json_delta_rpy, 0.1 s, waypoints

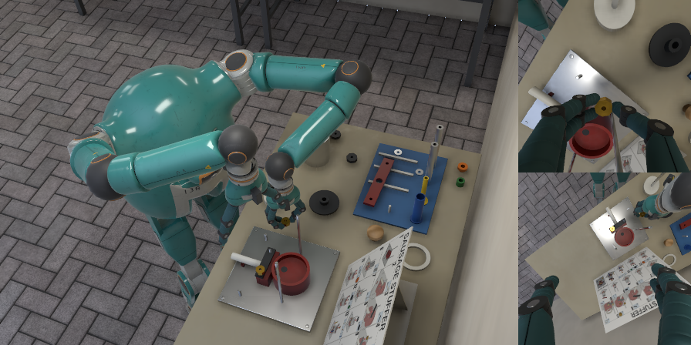R 501 -66 450, 0 0 -100, 0 100 0, 126, tips 0 -75 146, 12 74 147, -12 74 147. L 362 114 120, 0 1 -100, 39 92 1, 16, tips 0 18 145, 12 -15 146, -12 -16 146. Base. Camera 1136 -407 1463, -55 33 -77, 60 79 -10

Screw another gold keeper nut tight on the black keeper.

{"right": {"position": {"x": 0.2, "y": 0.0, "z": -0.2}, "rotation": {"roll": 0.3, "pitch": -0.3, "yaw": 0.0}}, "left": {"position": {"x": 20.6, "y": -68.6, "z": -20.0}, "rotation": {"roll": -0.5, "pitch": -0.7, "yaw": 3.4}, "grip": 0.02, "thumb": {"thumb_x": 0.0, "thumb_y": -13.2, "thumb_z": -5.1}, "index": {"index_x": 0.0, "index_y": 9.9, "index_z": -3.4}, "middle": {"middle_x": 0.0, "middle_y": 10.4, "middle_z": -3.4}}, "base": {"forward": -0.1, "left": 0.5, "turn_left": 0.0}}
